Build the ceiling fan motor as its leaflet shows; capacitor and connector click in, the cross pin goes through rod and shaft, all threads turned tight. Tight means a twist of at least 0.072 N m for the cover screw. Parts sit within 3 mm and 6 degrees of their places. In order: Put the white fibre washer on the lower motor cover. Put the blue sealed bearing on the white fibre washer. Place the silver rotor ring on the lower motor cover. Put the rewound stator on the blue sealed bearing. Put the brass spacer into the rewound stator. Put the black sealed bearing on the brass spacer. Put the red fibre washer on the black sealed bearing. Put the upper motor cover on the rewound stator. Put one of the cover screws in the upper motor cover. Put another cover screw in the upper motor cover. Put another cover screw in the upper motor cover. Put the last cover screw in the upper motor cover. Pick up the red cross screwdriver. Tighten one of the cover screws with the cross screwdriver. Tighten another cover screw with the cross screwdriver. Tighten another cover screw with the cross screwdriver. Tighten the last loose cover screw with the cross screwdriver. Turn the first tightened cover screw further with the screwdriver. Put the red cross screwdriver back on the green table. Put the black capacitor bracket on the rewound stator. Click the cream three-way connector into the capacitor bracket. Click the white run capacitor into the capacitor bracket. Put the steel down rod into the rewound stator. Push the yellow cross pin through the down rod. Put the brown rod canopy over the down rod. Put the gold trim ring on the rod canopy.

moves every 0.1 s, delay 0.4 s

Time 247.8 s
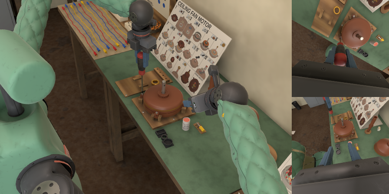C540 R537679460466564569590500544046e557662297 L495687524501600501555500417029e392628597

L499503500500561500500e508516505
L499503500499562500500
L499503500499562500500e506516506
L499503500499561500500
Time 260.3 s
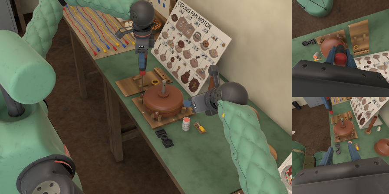C540 R537679460466564569590500544046e557662297 L496687524499600500493500600029e400649604

L500499499500440500500
L499498499500440500500e499488496
L499499499500439500500
L499498500500438500500e499487495
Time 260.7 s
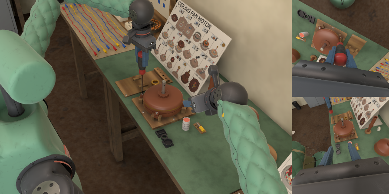C540 R537679460466564569590500544046e557662297 L495686524500600499421501562029e398644603

L500499500500440500500
L500498500500440500500e499486495
L499499500500439500500
L499498500500440500500e499486494
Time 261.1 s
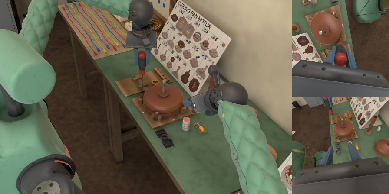C540 R537679460466564569590500544046e557662297 L496686524501600498402500481029e396639601

L499499500500440500500
L499498500500440500500e501485493
L499498500500439500500
L499498500500440500500e501484493
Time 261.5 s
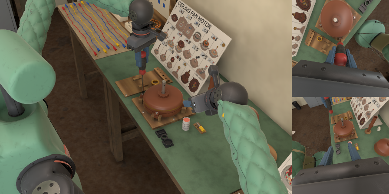C540 R537679460466564569590500544046e557662297 L496687524501600499450500413029e394633599

L499499500500440500500
L499498500500439500500e501482491
L499499500500439500500
L499498500501439499500e501481490
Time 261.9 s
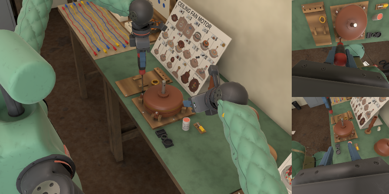C540 R537679460466564569590500544046e557662297 L496686524501600500532500405029e392627597

L499499499501443500500
L499502499500461500500e503488493
L499507500500484500500
L498506500
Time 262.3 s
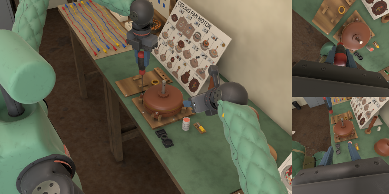C540 R537679460466564569590500544046e557662297 L496687524501600501593500462029e391620593

L499504500
hold
hold
L499504500500524499500
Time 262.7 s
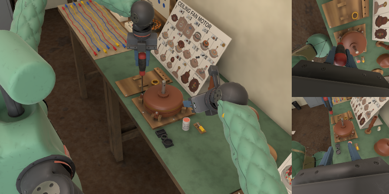C540 R537678459466564569590500544046e557662297 L496687524500600501600500497029e390617591

L499504500500548499500e507518510
L499504500499560499500e506521511
L500504500499561500500e507520510
L500504500499562499500e507522510
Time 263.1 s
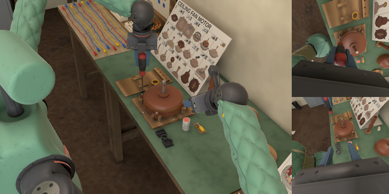C540 R537679459466564569590500544046e557662297 L496687524500600502599500487029e391618592

L500504500499561499500e507522510
L499504499499562499500e506521510
L499504499499561499500e506520509
L500504499499562499500e506519508
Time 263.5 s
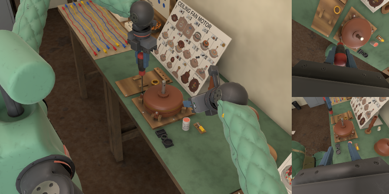C540 R537679460466564569590500544046e557662297 L496688524500600501556501417029e392625595

L500504499499561499500e506520508
L499504499499561498500e504520508
L499504499498562498500e505519507
L499504499498561499500e505518507
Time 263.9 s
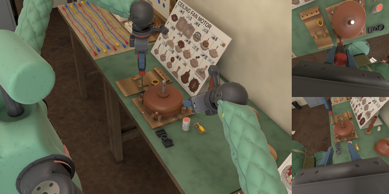C540 R537679460466564569590500544046e557662297 L496688524500600500474500403029e394631598

L500504499499560499500e507518506
L500504499499561499500e507519506
L499504499498562499500e506518505
L499505499498561499500e505517505
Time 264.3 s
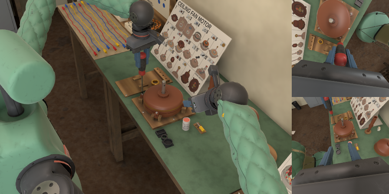C540 R537679460466564569590500544046e557662297 L495688524500600500410500456029e396636600

L499505499498562499500e506518505
L499505499498562499500e506518505
L499505500498561500500e506518505
L499505500498561500500e505517505
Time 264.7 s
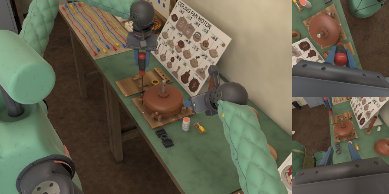C540 R537679460466564569590500544046e557662297 L495688524499600500407499537029e398641602

L499505500498562500500e505516504
L499504500498560500500e505516504
L499500499498537499500
L499496499499509499500
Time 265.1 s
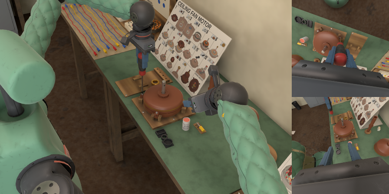C540 R537679460466564569590500544046e557662297 L495688524499600501467499594029e400646603

L499495499499477499500
L499495499499454499500e498492498
L498497499500443499500e497489497
L498498499500441500500
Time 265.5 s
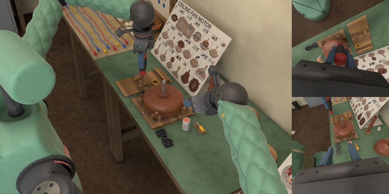C540 R537679460466564569590500544046e557662297 L496688524499600501518499598029e401649604

L499499499500439500500e499490497
L500499500500440500500
L499498499500440500500e499488496
L499499499500439500500
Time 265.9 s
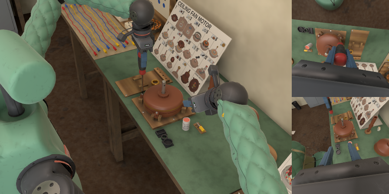C540 R537679459466564569590500544046e557662297 L495687524500600499448500585029e398645603

L499498499500438500500e498487496
L500499499500440500500
L500498500500440500500e499487495
L499499500500440500500
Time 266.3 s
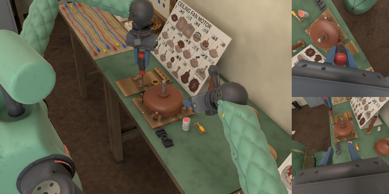C540 R537679460466564569590500544046e557662297 L495687524500600499401500516029e396640602

L499498500500440500500e499486495
L499499500500439500500
L500498500500439500500e500484493
L499499500500440500500
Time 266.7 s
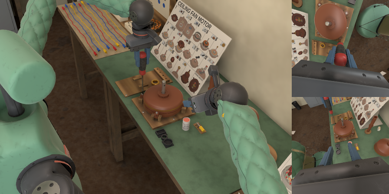C540 R537679460466564569590500544046e557662297 L496687524501600499423500437029e394635600

L499498500501440500500e500482492
L499498500500440500500
L499498500500439499500e500483492
L499499500500438500500
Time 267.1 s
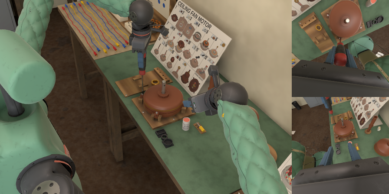C540 R537679460466564569590500544046e557662297 L496687524501600500498500400029e393629597

L499498500500439500500e502481490
L499499500500443500500
L498502500500460499500
L498507499
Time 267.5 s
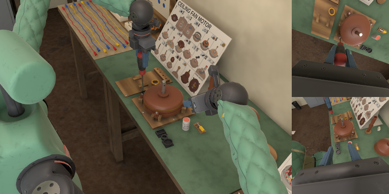C540 R537679460466564569590500544046e557662297 L496687524501600501574500433029e391622594

L499506500500497500500
hold
hold
hold
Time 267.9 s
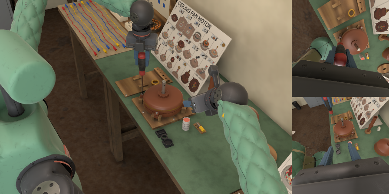C540 R537679459466564569590500544046e557662297 L496688524501600501598500483029e390618592

L499505499500524499500e505508504
L499505499500548499500e507515507
L500505500499559500500e507520510
L500505500499562500500e507522511
